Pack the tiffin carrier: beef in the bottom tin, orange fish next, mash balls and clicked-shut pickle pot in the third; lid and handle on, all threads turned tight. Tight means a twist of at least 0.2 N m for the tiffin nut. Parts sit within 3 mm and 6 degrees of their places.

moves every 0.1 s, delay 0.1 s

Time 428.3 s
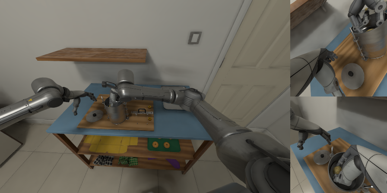C538 R447600357469590470463517591015t515526634i517567636m507547574r490545566e559577342 L405607362500600500463500407104t508520628i525378630m506378630r489377626e353565261 E486538

Lt500499501i500502501r500503501
Lt500496503i500505503m500503502r499524503
Lt501491505i500508505m501506504r499564486
Li500508504m501508504r500572459
Lm500507503r501550445
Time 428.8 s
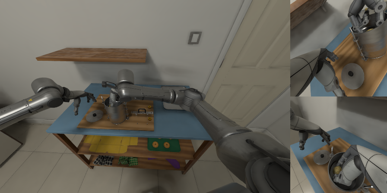C538 R447600357469590470463517591015t515526634i517567636m507547574r490545566e559577342 L405607362500600500463500407104t508514631i525384633m507382633r488425622e353565261 E486538

Lr502518464
Lr501503487
Lr500500494
Rt500503500i500496499r500500499 L502500499t501495501i500504501m500503500r500499495
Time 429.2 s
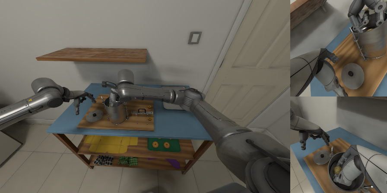C538 R447600357469590470463517591015t515526634i517567636m507547574r490545566e559577342 L405607362500600500463500407104t509510633i525388635m506387635r489457576e353565261 E486538

R501498499t500501500i500499500r500500499 L504505500t501492501i500508501m500506500
R501496499t500499500i500501500r500500501 L507512502t502489500i500510500m500509500
R501488499r500500501 L510520503t502489500i500510500m500510500
R502478499t500499500i500501500 L512525503500500499500t502490500i500510500m500511500
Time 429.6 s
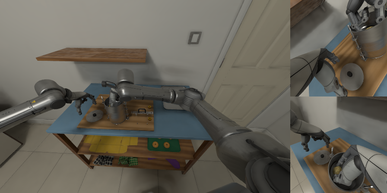C538 R447600357469590470463517591016t514525634i517568636m507547574r490545566e559577343 L406610363500600500463500407091t510502634i525396636m506393635r489456571e354566262 E486538

R502468499t500499500i500502500m500500501e497479505 L510523503t502490500i500510500m500511500
R502465500t499495500i499509500m500500502r500499502e496474506 L508515502t502489500i500511500m500511500
R504470504501501499500t499492500i500512500r500499504e498480504 L505507500t502489500i500511499m500511500
R509480511t498490500i499513500m500500502e501485503 Lt502489500i500511500m500511500
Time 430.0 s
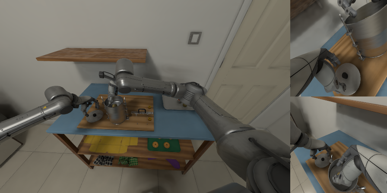C538 R448587358469590470463517591022t514522634i517573636m507547575r490544567e558569344 L410620364501600500463500407062t512488634i525410636m506409635r489456571e356572264 E486538

R519490524501502498500t499492500i500510500m499500502r500500503 Li500505500m500510500
R531498537502503497500t500496500m499500504 Lt500498500i500505500m500505500
R541504544503504497500t500499500 Lt500498500m500503500
R548509546503505497500t500502500m500500502 Lt500498500i500503500
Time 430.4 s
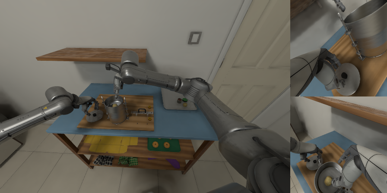C538 R457584370471592473467516593036t513514634i516585636m506547579r490544571e562564345 L410620364501600500463500407044t514480634i525419635m506419635r489456571e356573264 E486538

R555512542504505496500 Lt501488498i500506499m500506498r500500497
R558513536504505496500 Lt500499500i501500500m501500500r500501500
R561515530504505496500t500501500 Lr500500501
R563515527503505495500e540502487 Lm500497501
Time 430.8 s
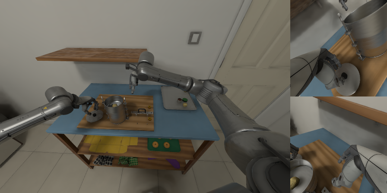C538 R479589387474594480474513596034t513516634i516585636m506547580r490544571e577565342 L410620364501600500463500407035t515474633i526423635m507422634r489457570e356573264 E486538

R564516526503505495500e539498486
R563516526504505495500
R562517527504505495500
R561516529504505495500
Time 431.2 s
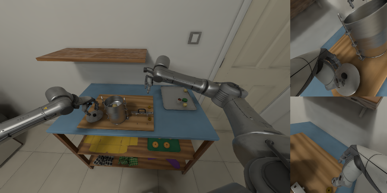C538 R502596397479597485481511598034t513516634i516585636m506547580r490544571e594565336 L410620364501600500463500407041t514478634i526421635m507420635r489456572e356573264 E486538

R560516530503505494500
R561516530503505494500
R561515529503505495500e517498490
R561515528504505495500e516497490
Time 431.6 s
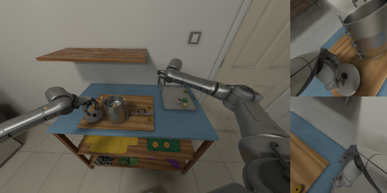C538 R531604411486599491489508599034t513516634i516585636m506547580r490544571e605566330 L410620364501600500463500407041t514478634i526421635m507420635r489456572e356573264 E486538

R562516528504505495500
R562516528503505495500
R561516529503504495500
R560516529503504495500
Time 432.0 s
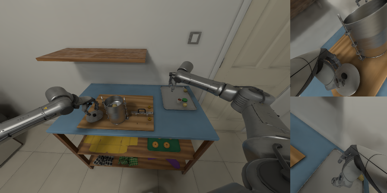C538 R557611424492600495496504600034t513516634i516585636m506547580r490544571e611565326 L409620364500600500463500407041t514478634i526421635m507420635r489456572e355573264 E486538

R560516529503504496500
R560515529502503497500
R556514527502502497500
R549512524502502497500
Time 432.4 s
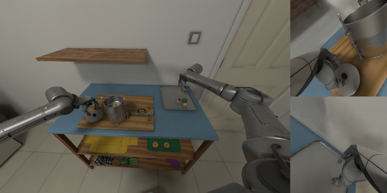C538 R582618436497600498501502600034t513516634i516585636m506547580r490544571e611567326 L409620364500600500463500407041t514478634i526421635m507420635r489456572e355573264 E486538

R536509518502502497500
R523505511 L499499499
R510502504
hold
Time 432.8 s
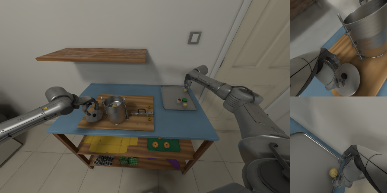C538 R597622443500600499502501600034t513516634i516585636m506547580r490544571e605568329 L409620364500600500463500407041t514478634i526421635m507420635r489456572e355573264 E486538

R498498499
hold
hold
hold
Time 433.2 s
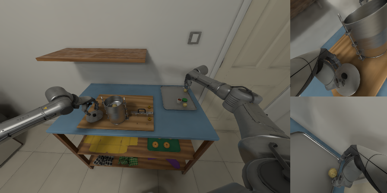C538 R597622443500600500503500600034t513516634i516585636m506547580r490544571e605568329 L409620364500600500463500407041t514478634i526421635m507420635r489456572e355573264 E486538

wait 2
R499498498e497497502 L499499498
R498498498
R498498498
L499500499
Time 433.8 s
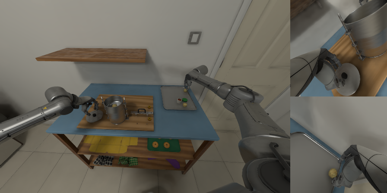C538 R596622443500600500503500600034t513516634i516585636m506547580r490544571e605567329 L409620364500600500463500407041t514478634i526421635m507420635r489456572e355573263 E486538

hold
hold
R500505498t501502500i500497500
R499512497t501504500i500495500
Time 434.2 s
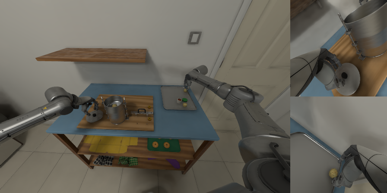C538 R596622443500600500503500600034t513516634i516585636m506547580r490544571e605567329 L409620364500600500463500407041t514478634i526421635m507420635r489456572e355573263 E486538

R499517497i500494500 L500499499
R499516498t501504500i500494500
R500510499t501503500i500494500
Rt501503500i500494500
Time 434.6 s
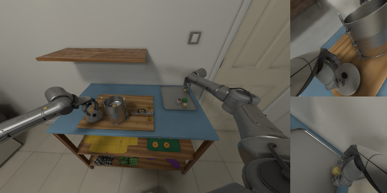C538 R596627443500600500503500600028t513519634i517580636m506547580r490544571e605570329 L409620364500600500463500407041t514478634i526421635m507420635r489456572e355573263 E486538

R500499498t501504500i500493500
Rt501504500i500493499
Rt501504500i500493499
Rt501504500i500494500
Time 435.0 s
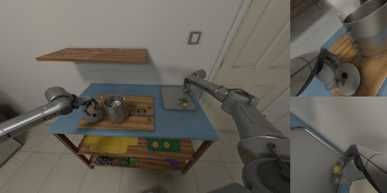C538 R596630443500600500503500600019t514524634i517572636m507547580r490544571e604571329 L409620364500600500463500407041t514478634i526421635m507420635r489456572e355573263 E486538

Rt500501500i499500500
Rt500504499i500497499m500500499r500500499
Rt500504499m500500497r500500497
Rt501506499i501494499
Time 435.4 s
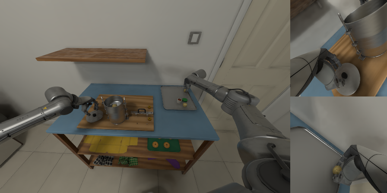C538 R596629443500600500503500600017t514525634i516570636m507547580r490544571e604571329 L409620364500600500463500407041t514478634i526421635m507420635r489456572e355573263 E486538

Rt500506499m500500497r500500497
Rt500506499m500500497r500500497
R499497498t500505499m500500497
R499495499
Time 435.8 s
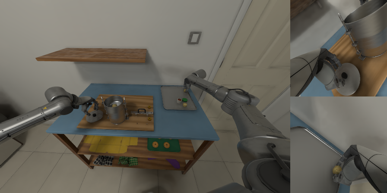C538 R596629443500600500503500600016t515526634i517569636m507547577r490544568e604571329 L409620364500600500463500407041t514478634i526421635m507420635r489456572e355573263 E486538

R500488499
R499480498
R498475497
R494475495501500501500
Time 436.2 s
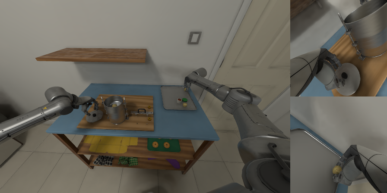C538 R596627443500600500503500600016t515526634i517569636m507547574r490544566e605569329 L409620364500600500463500407041t514478634i526421635m507420635r489456572e355573263 E486538

R483478490501499503500
R470483483500498504500
R455486476500498504500e512497492
R444488471500498505500e510499493
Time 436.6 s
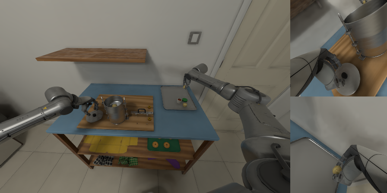C538 R591618440498600501502499600016t515526634i517569636m507547574r490544566e610566326 L409620364500600500463500407041t514478634i526421635m507420635r489456572e355573263 E486538

R440487469500497505500e506499496
R440485469500497506500
R440483469500497506500
R439482469500497506500
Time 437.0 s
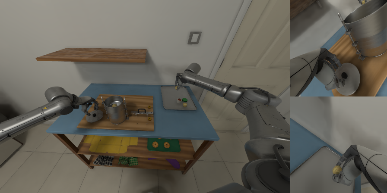C538 R566612428491600502498498600016t515526634i517569636m507547574r490544566e615566323 L409620364501600500463500407041t514478634i526421635m507420635r489456572e355573264 E486538

R439481469499497507500
R440481469499497507500
R440482468499496506500e486503510
R439483468500496506500e482502513
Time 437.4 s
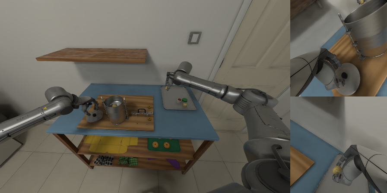C538 R541604416482598501495498600016t515526634i517568636m507547574r490544566e613567324 L409620364500600500463500407041t514478634i526421635m507420635r489456572e355573264 E486538

R439484468500497506500
R440485469499497505500
R440484471499497505500
R440483472499497505500
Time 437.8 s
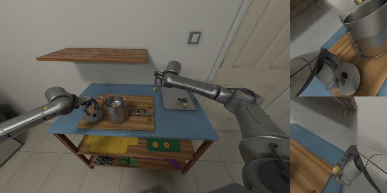C538 R519599404475597501491497600016t515526634i517568636m507547574r490544566e605569329 L409620364500600500463500407041t514478634i526421635m507420635r489456572e355573264 E486538

R439483472500498506500
R439483471500498505500e460503518
R441483469500497505500e458499517
R442483467499497505500
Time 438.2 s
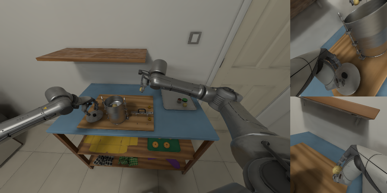C538 R490591392468595499488496599016t515526634i517568636m507547574r490544566e590571337 L409620364500600500463500407041t514478634i526421635m507420635r489456572e356573264 E486538

R444485463499498505500
R446487461500498504500
R447488459500498503500
R449490458500498503500e453499507
